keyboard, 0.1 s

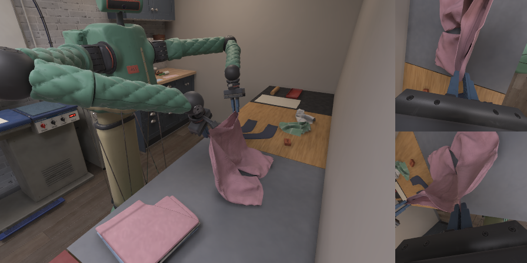R 38 425 819, 28 85 45, -48 53 -70, 3. L 218 422 1108, 13 95 -28, -83 26 50, 11. Base. Camera 709, 0 45 89, 100 0 0

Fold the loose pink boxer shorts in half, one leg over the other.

R> d11 r14 s7 x3 L> d10 r15 s7 x6
